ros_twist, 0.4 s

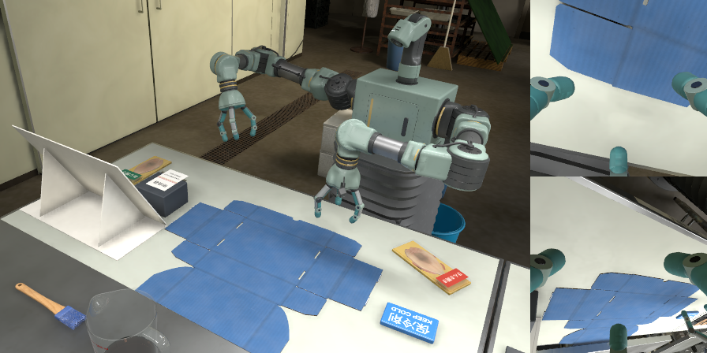R 345 -428 157, 17 43 -89, -13 90 41, 92, tips 0 -59 147, 45 26 147, -45 26 147. L 427 16 87, 1 -4 -100, 84 -55 3, 91, tips 0 59 147, 44 -25 147, -44 -25 147. Base. Camera 1427 499 803, -70 -52 -49, -61 79 4

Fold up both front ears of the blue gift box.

right_twist: {linear: {x: 0.187, y: 0.168, z: -0.036}, angular: {x: -0.14, y: 0.22, z: 0.13}}
right_gripper: {position: 0.061}
right_thumb: {thumb_x: 0.000, thumb_y: 0.027, thumb_z: -0.001}
right_index: {index_x: -0.028, index_y: -0.016, index_z: -0.030}
right_middle: {middle_x: 0.028, middle_y: -0.016, middle_z: -0.030}
left_twist: {linear: {x: -0.008, y: 0.040, z: -0.001}, angular: {x: -0.07, y: 0.06, z: 1.17}}
left_gripper: {position: 0.059}
left_thumb: {thumb_x: 0.000, thumb_y: -0.028, thumb_z: -0.002}
left_index: {index_x: -0.026, index_y: 0.014, index_z: -0.030}
left_middle: {middle_x: 0.026, middle_y: 0.013, middle_z: -0.030}
cmd_vel: {linear: {x: 0.000, y: 0.000}, angular: {z: 0.000}}
